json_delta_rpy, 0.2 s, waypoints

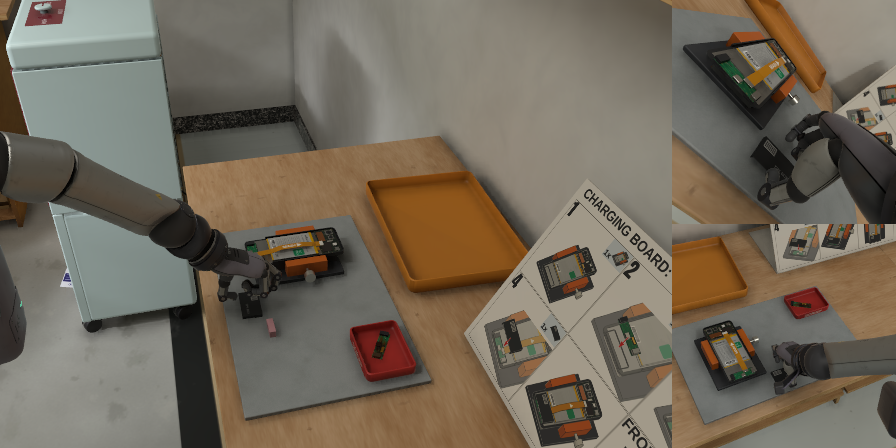R 479 -44 841, 4 0 -100, 100 -5 4, 26, tips 13 13 91, 13 66 92, 5 37 62, -8 34 55. Base. Camera 383 -870 1574, 22 78 -58, 96 -27 1

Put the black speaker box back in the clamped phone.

{"arm": {"position": {"x": -0.8, "y": 0.6, "z": -12.1}, "rotation": {"roll": 0.1, "pitch": 0.0, "yaw": 1.0}, "thumb": {"thumb_x": 0.0, "thumb_y": 0.2, "thumb_z": 0.7}, "index": {"index_x": 0.0, "index_y": 0.1, "index_z": -0.1}, "middle": {"middle_x": 0.0, "middle_y": 0.2, "middle_z": -0.2}, "ring": {"ring_x": 0.0, "ring_y": -0.2, "ring_z": -0.4}}, "base": {"forward": 0.0, "left": 0.1, "turn_left": 0.0}}
